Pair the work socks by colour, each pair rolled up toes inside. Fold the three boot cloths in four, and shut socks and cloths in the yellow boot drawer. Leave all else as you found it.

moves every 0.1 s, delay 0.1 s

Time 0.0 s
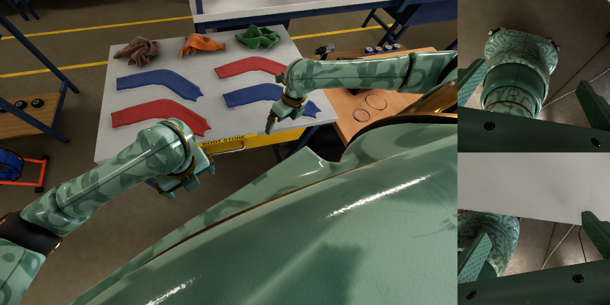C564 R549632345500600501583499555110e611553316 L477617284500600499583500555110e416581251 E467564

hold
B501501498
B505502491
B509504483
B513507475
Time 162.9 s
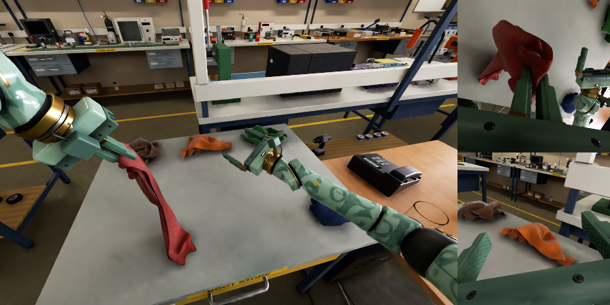C540 R507588371426497567563463568109e597587282 L450561319534586538570450550007e373537260 E497540

L520469514505494494500e510484514
L520469515505494494500e511486515
L519469515505494494500e512488515
L519470516505494493500
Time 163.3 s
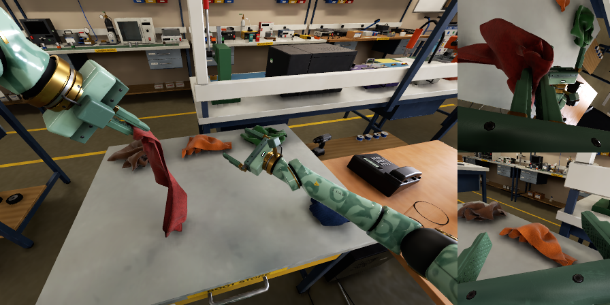C540 R507588371426497567563463569109e597587282 L460546326538579548559439553007e379529269 E497540

L519470516505494493500
L519470517505494493500
L519471518505494494500
L518471519505494494500
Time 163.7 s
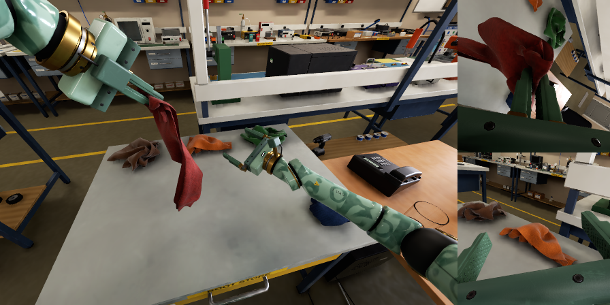C540 R507588371426497567563463568109e597587282 L468533334540572557549431553007e386524276 E497540

L519472519505494494500
L519472519505494493500
L519473520505494493500
L519473521505494493500
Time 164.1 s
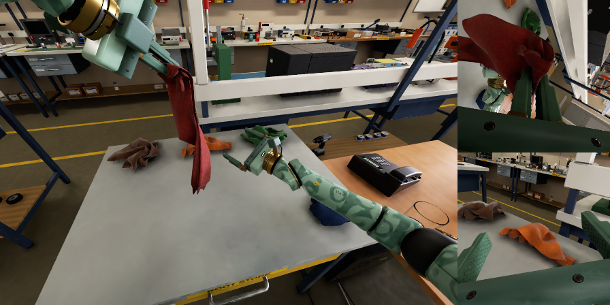C540 R507588371426497567563463568109e597587282 L476521343541564565537423552007e395519282 E497540

L519474523506493494500
L519476523507492494500
L519477524507491495500
L518478526506491497500
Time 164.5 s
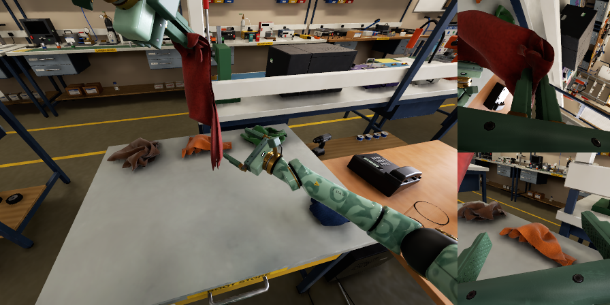C540 R507588371426497567563463568109e597587282 L485511354538555574524417549007e405514287 E497540

L517479528507491498500
L516481527507490497500
L514485523508490497500
L511490517507490497500
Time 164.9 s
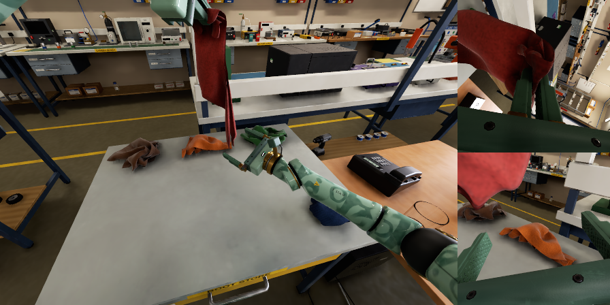C540 R507588371426497567563463568109e597587282 L492503365528547584515412544007e418510291 E497540

L506501511505492498500
L502510504502495499500
L500509500501497500500
hold
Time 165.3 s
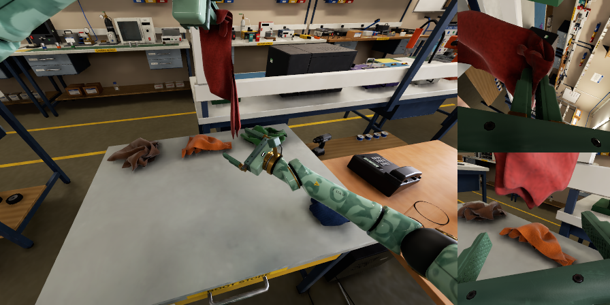C540 R507588371426497567563463569109e597587282 L493505368522543588510410542007e421510292 E497540

L500500499
hold
hold
L500499499
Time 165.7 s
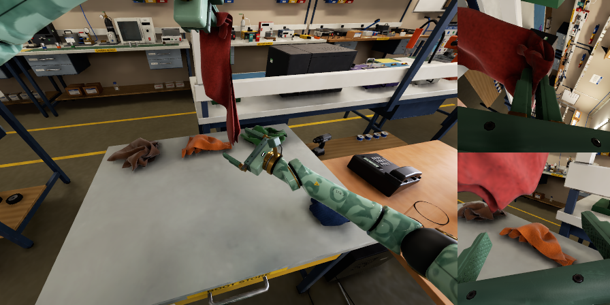C540 R507588371426497567563463569109e597587282 L493505369521543588510410542007e421510292 E497540

hold
hold
hold
hold
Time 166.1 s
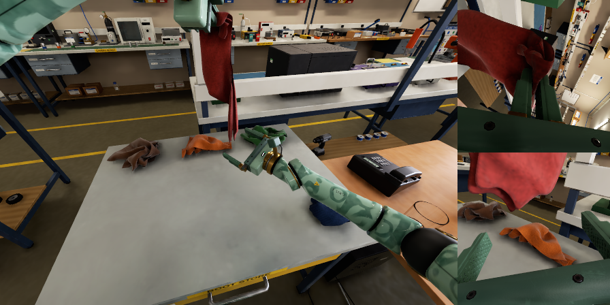C540 R507588371426497567563463569109e597587282 L493505368521543588510410542007e421510292 E497540

hold
hold
hold
hold
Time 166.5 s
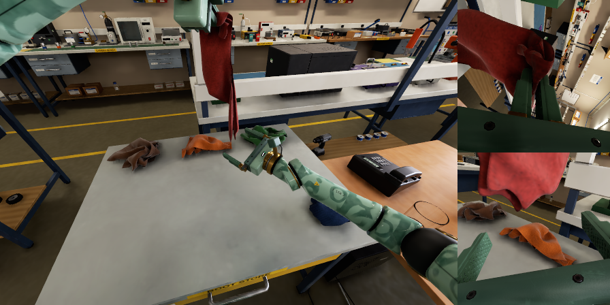C540 R507588371426497567563463569109e597587282 L493505368521543588510410542007e421510292 E497540

hold
hold
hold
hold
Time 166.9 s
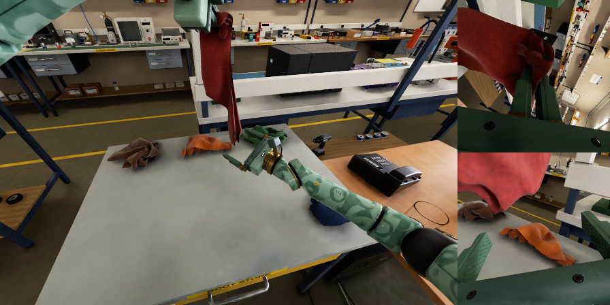C540 R507588371426497567563463569109e597587282 L493505368521543588510410542007e421510292 E497540

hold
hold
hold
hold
